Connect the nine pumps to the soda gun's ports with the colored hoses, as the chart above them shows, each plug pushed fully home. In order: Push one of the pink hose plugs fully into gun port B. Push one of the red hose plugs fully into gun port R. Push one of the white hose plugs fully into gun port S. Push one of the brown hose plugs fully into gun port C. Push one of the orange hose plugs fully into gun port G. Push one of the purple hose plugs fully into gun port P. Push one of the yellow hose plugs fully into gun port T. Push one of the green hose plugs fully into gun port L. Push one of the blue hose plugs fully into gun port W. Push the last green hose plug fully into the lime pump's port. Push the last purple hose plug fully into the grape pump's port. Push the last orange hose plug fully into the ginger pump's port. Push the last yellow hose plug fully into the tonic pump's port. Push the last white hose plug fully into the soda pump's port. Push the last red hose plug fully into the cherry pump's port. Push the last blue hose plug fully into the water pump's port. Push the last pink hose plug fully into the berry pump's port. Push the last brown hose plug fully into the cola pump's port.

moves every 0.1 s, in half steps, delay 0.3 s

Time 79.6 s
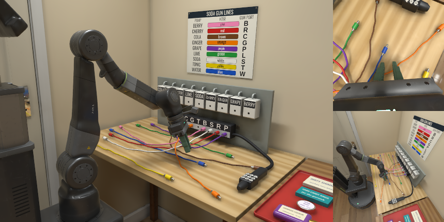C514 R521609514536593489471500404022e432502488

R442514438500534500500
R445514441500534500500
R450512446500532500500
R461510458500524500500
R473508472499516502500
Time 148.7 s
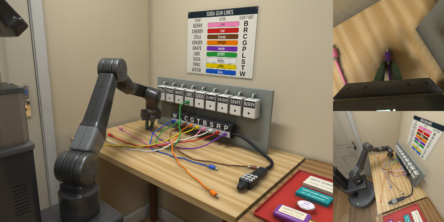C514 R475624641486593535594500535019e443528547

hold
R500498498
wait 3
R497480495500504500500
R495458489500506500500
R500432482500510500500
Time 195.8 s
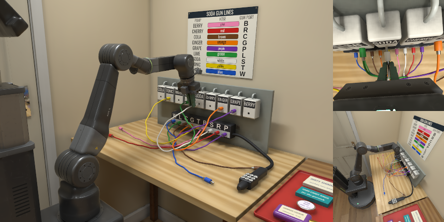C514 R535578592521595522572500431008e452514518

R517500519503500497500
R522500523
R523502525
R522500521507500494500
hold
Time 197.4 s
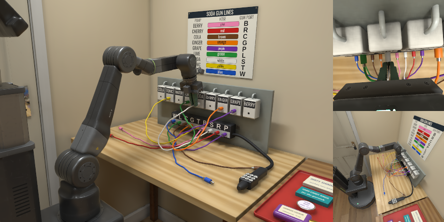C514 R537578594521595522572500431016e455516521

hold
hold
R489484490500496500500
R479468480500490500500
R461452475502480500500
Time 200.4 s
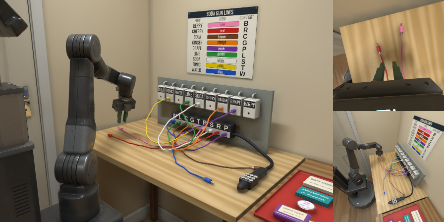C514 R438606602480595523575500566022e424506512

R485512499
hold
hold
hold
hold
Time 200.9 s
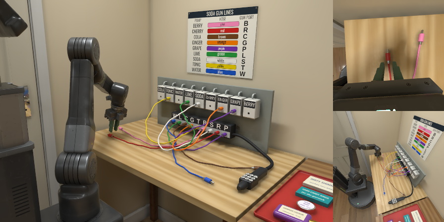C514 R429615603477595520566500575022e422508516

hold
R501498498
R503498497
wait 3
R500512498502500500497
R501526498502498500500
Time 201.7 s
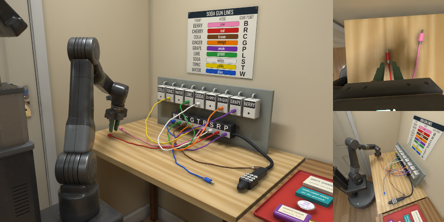C514 R429615603477595520566500575022e423508516

R501532498
R501532498
R500526498
R500518498
R500510498
hold
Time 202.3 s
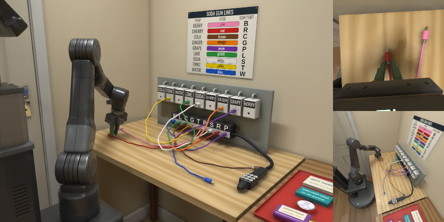C514 R430622603477595520566500575019e423509520

R501498498
R501498498502500500481
hold
hold
hold
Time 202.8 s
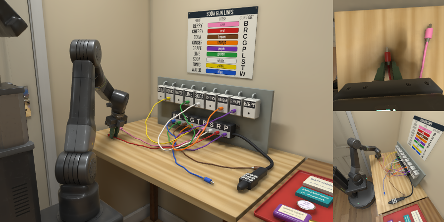C514 R430624603477595521566500575019e423510521

hold
hold
R500478500500504502500
R504458499500508502500
R515440494500514500500
R526432489500520500500
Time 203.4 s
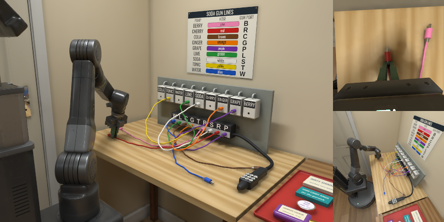C514 R430623603477595521567499575008e423509520

R542428486500526500500
R552430483500530500500
R557430482500530500500
R559430481500530500500
R559428481500530500500
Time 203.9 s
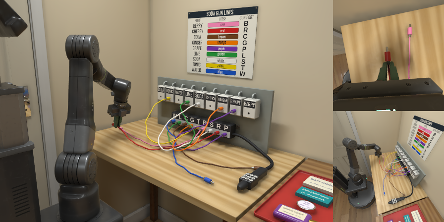C514 R438605600481595526580500560008e424505508

R559430481498530500500
R561430481498530500500
R565434480500532498500
R573442478500534498500
R580450474500534500500
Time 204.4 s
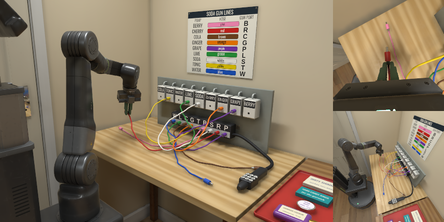C514 R454586595489595529594500535008e425503497

R590460472500534500500
R596470471500534500500
R600480470500534500500
R601484467500536500500
R603484467500536498500
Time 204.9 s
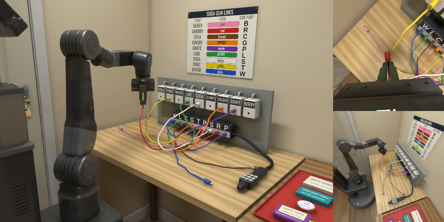C514 R477574588498595532600501503008e427502494

R603484467500534498500
R601484467500534500500
R601486467500536500500
R601490467500536498500
R601498467500536498500
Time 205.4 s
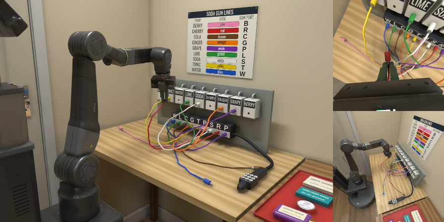C514 R504570579508595530596501471008e433503497

R600510472500534498500
R596524481500534498500
R584534500500530500500
R568538518500522500500
R548530521500516498500
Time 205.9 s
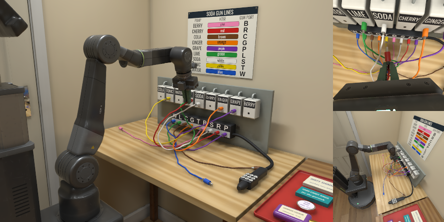C514 R532571571518595526581500441008e445507504

R529520516500510498500
R510506508
hold
R498498499
hold
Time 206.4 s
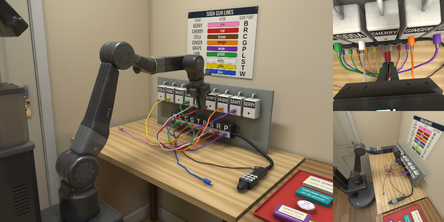C514 R544578575521595522572500431008e454512511

hold
hold
hold
R496498499
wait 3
R508498508
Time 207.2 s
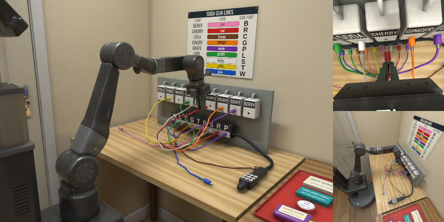C514 R543578575521595523572500431008e454512511

R517496519
R520498522500502500500
R516498517
R514498513502500500500
R514498513
R514498517501500498500
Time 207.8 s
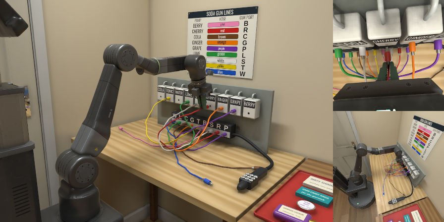C514 R547578579521595522572500430008e458515515

R517500519503500495500
R520500522
R522500523
R522500521505500495500
hold
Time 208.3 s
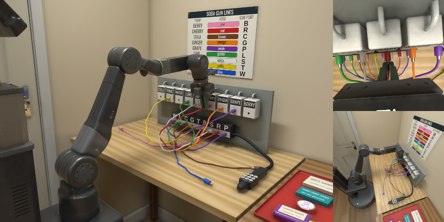C514 R550578582521595522572500431008e461517518

hold
R514500513
R508500506507500494500
R502500501505500497500
R500500498501500498514
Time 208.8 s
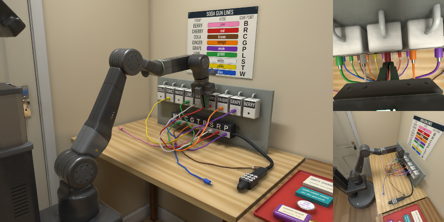C514 R550578582520596522572500431008e462518519

hold
R500500498
hold
hold
R498496499
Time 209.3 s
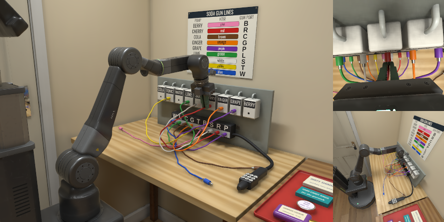C514 R550578582521595522572500431008e460517517

hold
hold
hold
R489484490500506500500
R482468476500514500500
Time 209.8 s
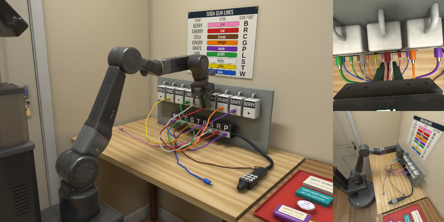C514 R550578582522595523572500431022e460516517

R476454459500522500500
R476452444500530500500
R482460432500534500500
R486472427500536500500
R492486424500538500500
R492496426500538500500
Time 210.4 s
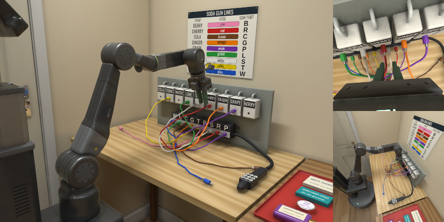C514 R545569572526595518558500418022e452510509

R492504426500538500500
R492510424498536500500
R492516424499536502500
R492520426500538500500
R492522426500538500500
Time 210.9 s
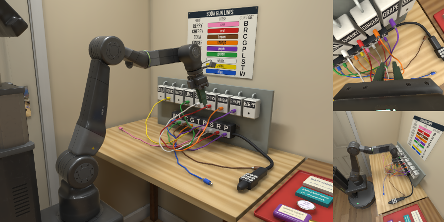C514 R542567552530595509526501403022e445506499

R492522424498536500500
R492526426500536500500
R490530426500538500500
R490534426500538500500
R490542426498536500500
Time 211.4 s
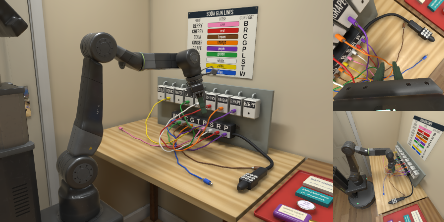C514 R541573532531595498492500400022e440504493

R490552426498536500500
R491560428500536500500
R490568426500536500500
R490576426500538500500
R490580426500538500500
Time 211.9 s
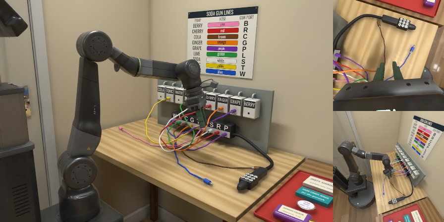C514 R538585512528595487458500409022e439503489

R489580429498536500500
R490572434498534500500
R492562442500530500500
R493546456500522500500
R493530473500514500500
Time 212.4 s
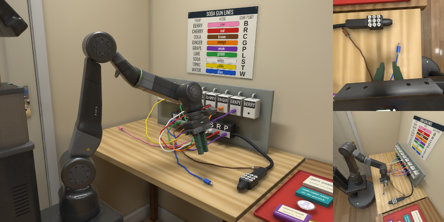C514 R535606492522595479430500429022e446505489

R495514487
R499502496
hold
hold
hold
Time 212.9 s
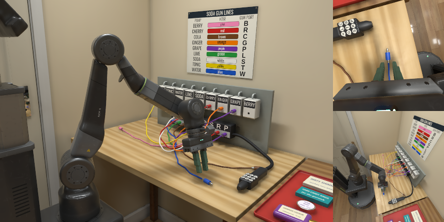C514 R534616484518595476420500440022e450506489

hold
hold
R499500502
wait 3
R498510500500502498497
R500524500500502498496
R500530498
R498530499
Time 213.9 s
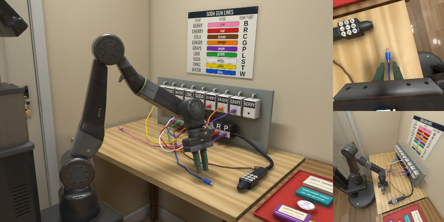C514 R534616484518595476420500440022e450506489

R498524500
R498518500
R498510500
hold
hold
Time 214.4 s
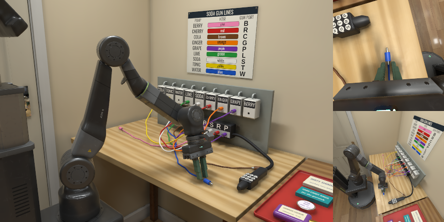C514 R534623484519595475419500441018e455507491

R498498500500500500482
hold
hold
hold
hold
hold
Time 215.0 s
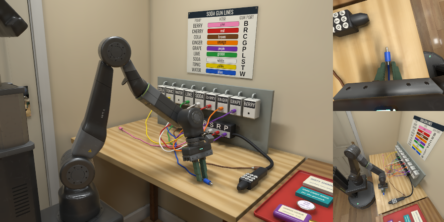C514 R534624484518595475420500441008e455508491

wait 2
R500480500500496500500
R499458502500492500500
R494444516500486500500
R489438531498480500500
R487436546498474500500
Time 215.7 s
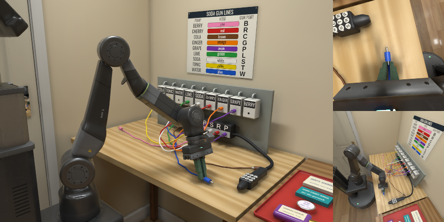C514 R534620485519595476421500438008e452507490

R483436558500470500500
R481438564502470500500
R479438567500470500500
R480440569500470500500
R482440568500470502500
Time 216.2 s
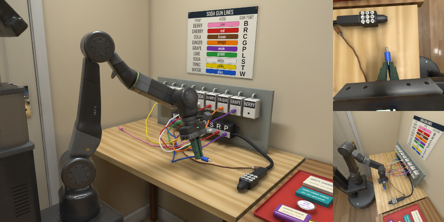C514 R531603497525595481438500421008e439503488

R480440569500470502500
R478442571502468500500
R475446576502468500500
R475452582500468500500
R474460589500466500500
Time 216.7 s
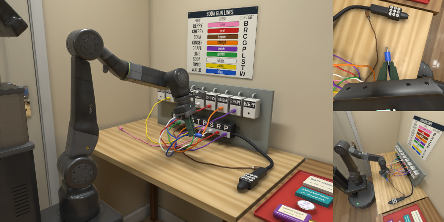C514 R526587516529595488463500407008e430502486

R471466593500466502500
R470470596500466502500
R470472596502464500500
R470472598502464500500
R470470598502466501500
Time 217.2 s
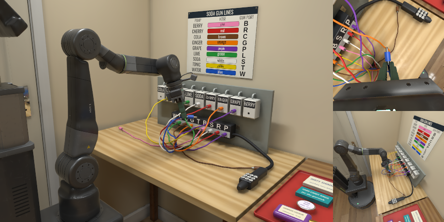C514 R519576541531595497494499400008e429502488

R468472598500466502500
R468474596500466500500
R468480598500464500500
R469486600502464500500
R468496598502464500500
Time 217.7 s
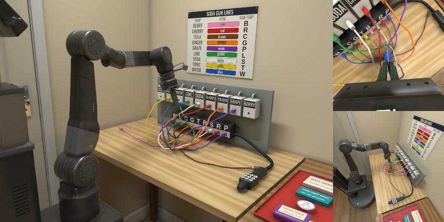C514 R511569568530595507526499404008e431503496

R468508598502466501500
R472520597500466502500
R482530595500466500500
R500536584502472500500
R513536569502478500500
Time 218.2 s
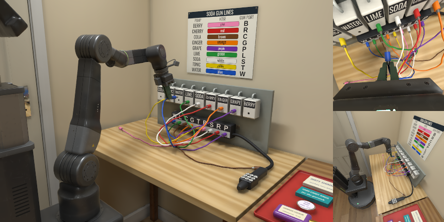C514 R503570595525595517557499418008e435507510

R518528547502484500500
R515518529502490500500
R507506513
hold
R500496498500500500500
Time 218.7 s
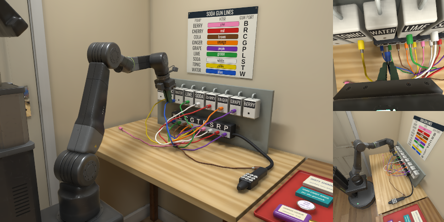C514 R506578612522595522571499430008e440513523

hold
hold
hold
hold
R499498496
